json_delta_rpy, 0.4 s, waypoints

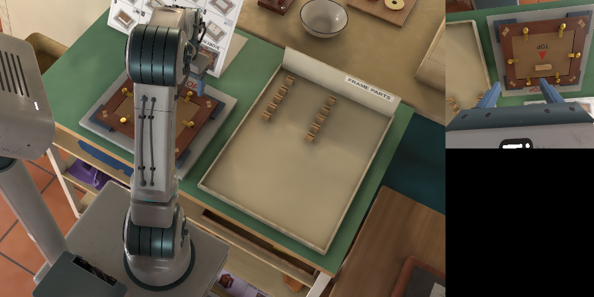R 475 180 181, 0 0 -100, 2 100 0, 80. Base. Camera -280 -302 1319, 47 23 -85, 49 -87 4

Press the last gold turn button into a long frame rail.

{"arm": {"position": {"x": -29.2, "y": -12.8, "z": 0.1}, "rotation": {"roll": -0.1, "pitch": 0.3, "yaw": 0.0}}, "base": {"forward": 0.0, "left": 0.1, "turn_left": 0.0}}
